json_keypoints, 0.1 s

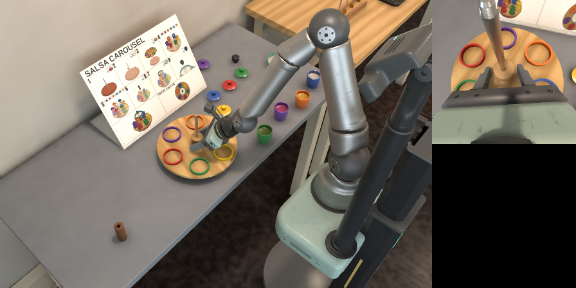R 487 164 68, 65 26 -72, 37 -93 0, 58. Base. Camera -180 816 1203, 42 -47 -78, -74 -67 0
{"arm": {"points": [409.0, 133.5, 154.5, 472.4, 200.5, 68.4, 501.1, 128.1, 68.4]}, "base": [0.0, 0.0, 0.000]}

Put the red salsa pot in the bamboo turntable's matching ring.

{"arm": {"points": [390.1, 126.1, 181.4, 453.7, 192.9, 95.4, 482.3, 120.5, 95.4]}, "base": [0.1, -0.1, 0.000]}
